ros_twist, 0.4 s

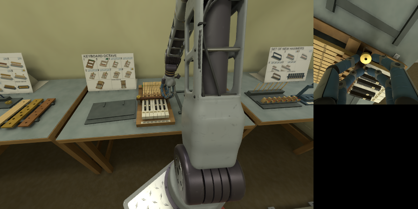R 722 -248 99, -1 7 -100, -100 2 1, 26, tips 18 -21 147, 18 21 147, -18 10 144, -18 -11 144. Base. Head -35 43. Camera 289 142 542, 60 -42 -68, -58 -82 0

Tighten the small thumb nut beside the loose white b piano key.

twist: {linear: {x: -0.031, y: -0.018, z: 0.000}, angular: {x: 0.02, y: -0.01, z: 2.23}}
gripper: {position: 0.031}
thumb: {thumb_x: 0.003, thumb_y: -0.003, thumb_z: 0.000}
index: {index_x: 0.000, index_y: 0.002, index_z: -0.001}
middle: {middle_x: 0.000, middle_y: 0.024, middle_z: 0.005}
ring: {ring_x: 0.000, ring_y: -0.021, ring_z: 0.005}
cmd_vel: {linear: {x: 0.000, y: 0.000}, angular: {z: 0.000}}
head: {pan: 0.00, tilt: 0.00}
